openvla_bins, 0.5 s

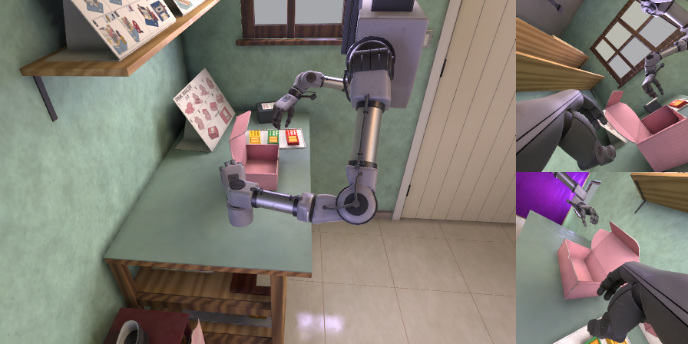R 111 -212 1537, -16 88 45, -73 20 -65, 42, tips 15 19 125, 23 76 125, 5 76 125, -11 40 66, -27 37 59. L -70 16 1154, -11 5 99, 14 99 -4, 36, tips 15 -21 124, 23 -72 125, 5 -73 125, -13 -73 122, -34 -73 109. Base. Camera 1653, -4 -81 -58

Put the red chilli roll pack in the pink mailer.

136 123 140 133 153 137 112 128 128 128 128 128 128 128 128 128 128 128 128 128 128 128 128 128 128 128 128 128 96 128 128 128 128 128 128 128 128 128 128 128 128 128 128 128 128 128 128
